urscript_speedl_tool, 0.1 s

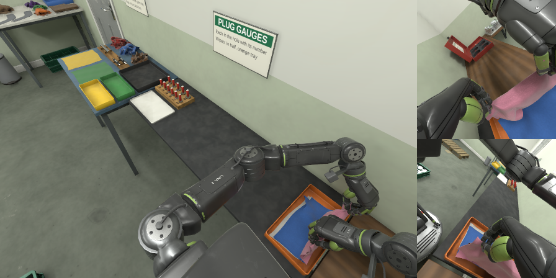R 320 657 155, 0 100 -1, -65 1 76, 0, tips 16 45 121, 21 57 125, 4 55 124, -12 51 122, -27 53 110. L 464 660 260, 3 100 -4, -58 5 81, 0, tips 16 -43 122, 22 -56 125, 5 -54 123, -13 -52 122, -28 -54 109. Base. Camera 794, -1 75 66, 100 1 0

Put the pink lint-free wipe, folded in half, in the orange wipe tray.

speedl(in_tool([-0.001, 0.041, 0.023, 0.17, 0.01, 0.00]), a=5) # right
rq_move(255) # right
set_thumb([0.000, 0.000, 0.000]) # right
set_index([0.000, 0.000, 0.000]) # right
set_middle([0.000, 0.000, 0.000]) # right
set_ring([0.000, 0.000, 0.000]) # right
set_little([0.000, 0.000, 0.000]) # right
speedl(in_tool([0.004, 0.049, 0.019, 0.16, -0.01, 0.00]), a=5) # left
rq_move(255) # left
set_thumb([0.000, 0.000, 0.000]) # left
set_index([0.000, 0.000, 0.000]) # left
set_middle([0.000, 0.000, 0.000]) # left
set_ring([0.000, 0.000, 0.000]) # left
set_little([0.000, 0.000, 0.000]) # left
set_base([0.000, 0.000, 0.00])
